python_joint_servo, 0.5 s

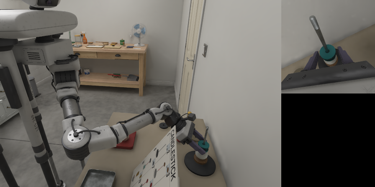R joints 64 72 -91 107 23 -68 -112, 885 -121 104, 79 -23 -57, -28 -96 1, 62. Torso joints 666. Base. Camera 695 -685 617, -13 89 -44, 99 14 0
arm.servo_j([1.109, 1.264, -1.591, 1.872, 0.401, -1.187, -1.961])
arm.gripper.move(0.062)
torso.move(0.666)
base.move(0.000, 0.000, 0.000)

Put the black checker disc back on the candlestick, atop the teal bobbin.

arm.servo_j([1.160, 1.263, -1.604, 1.994, 0.394, -1.250, -1.940])
arm.gripper.move(0.074)
